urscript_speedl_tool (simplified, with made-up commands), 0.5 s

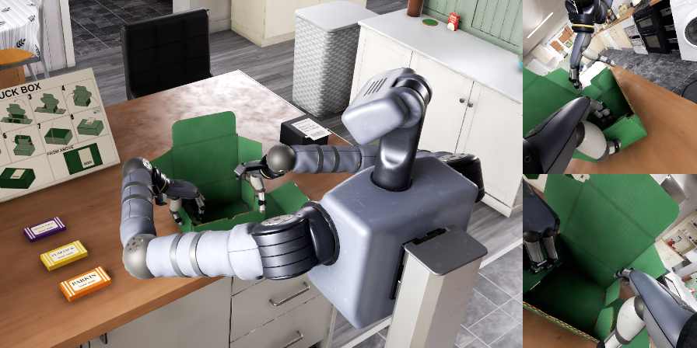R 34 1098 1477, -5 100 5, -43 -7 90, 96, tips 15 -26 115, 21 120 115, 4 120 117, -13 121 113, -28 117 92. L -128 1131 1404, 12 99 7, -87 14 -47, 30, tips 16 -25 125, 24 -70 125, 7 -70 125, -9 -41 64, -21 -39 58. Base. Camera 2129, 3 57 82, 100 -6 0

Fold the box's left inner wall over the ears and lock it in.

right: speedl(in_tool([-0.009, 0.009, 0.009, -0.13, -0.02, 0.02]), a=5)
right: rq_move(0)
right: set_thumb([0.000, 0.000, 0.000])
right: set_index([0.000, 0.000, 0.000])
right: set_middle([0.000, 0.000, 0.000])
right: set_ring([0.000, 0.000, 0.000])
right: set_little([0.000, 0.000, 0.000])
left: speedl(in_tool([0.000, 0.000, 0.000, 0.00, 0.00, 0.00]), a=5)
left: rq_move(181)
left: set_thumb([0.000, 0.000, 0.000])
left: set_index([0.000, 0.000, 0.000])
left: set_middle([0.000, 0.000, 0.000])
left: set_ring([0.000, 0.000, 0.000])
left: set_little([0.000, 0.000, 0.000])
set_base([0.000, 0.000, 0.000])
